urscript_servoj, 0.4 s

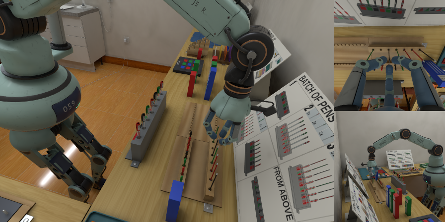R joints 7 51 61 1 60 113, 632 -78 908, 0 0 -100, -51 -86 0, 13, tips 0 -15 147, 12 8 146, -13 7 146. Torso joints 287. Base. Camera 548 -459 1270, -15 77 -62, 97 24 6
servoj([0.1204, 0.8964, 1.0665, 0.0156, 1.0530, 1.9756])
rq_move(231)
set_thumb([0.000, -0.015, 0.147])
set_index([0.012, 0.008, 0.146])
set_middle([-0.013, 0.007, 0.146])
set_torso([0.287])
set_base([0.000, 0.000, 0.0000])

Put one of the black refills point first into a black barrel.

servoj([0.1195, 0.9158, 1.0701, 0.0157, 1.0287, 1.9761])
set_index([0.013, 0.007, 0.147])
set_middle([-0.014, 0.007, 0.147])
